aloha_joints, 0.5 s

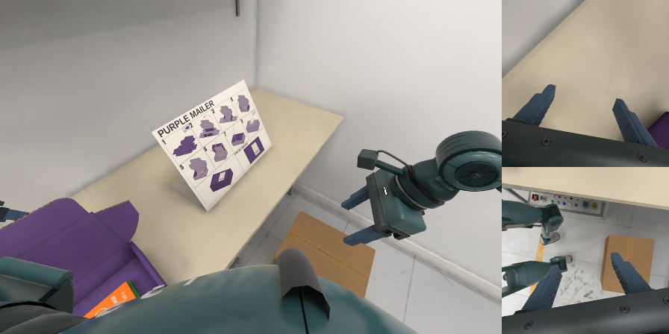R joints 82 63 -86 131 92 -69 -20, 343 -146 215, 3 38 -92, 100 -6 0, 71. L joints 101 121 -111 96 93 -62 -19, 246 633 141, 34 -3 -94, 11 -99 7, 83. Torso joints 454. Base. Head 11 46. Camera 108 15 583, 68 13 -72, 19 -98 0
[1.768, 2.107, -1.938, 1.675, 1.629, -1.079, -0.340, 0.76, 1.427, 1.099, -1.493, 2.289, 1.612, -1.204, -0.343, 0.65, 0.454, 0.000, 0.000, 0.000, 0.187, 0.803]

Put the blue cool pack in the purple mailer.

[1.767, 2.110, -1.935, 1.679, 1.627, -1.080, -0.339, 0.76, 1.427, 1.101, -1.493, 2.291, 1.613, -1.204, -0.344, 0.65, 0.454, 0.073, -0.007, -0.286, 0.186, 0.800]
